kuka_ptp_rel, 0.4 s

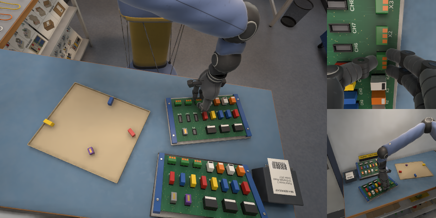R joints 110 7 -109 102 -70 19 7, 673 133 48, -4 0 -100, -100 6 4, 12, tips 0 -17 174, 15 16 176, -15 18 176. Torso joints 593. Camera 986 -111 657, -42 13 -90, 12 99 9

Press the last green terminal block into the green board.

PTP_REL {A1 0.80, A2 0.32, A3 0.72, A4 0.40, A5 -0.60, A6 0.68, A7 0.14}
GRIP(0.0)
SET_thumb({thumb_x 0.0, thumb_y 1.1, thumb_z 0.1})
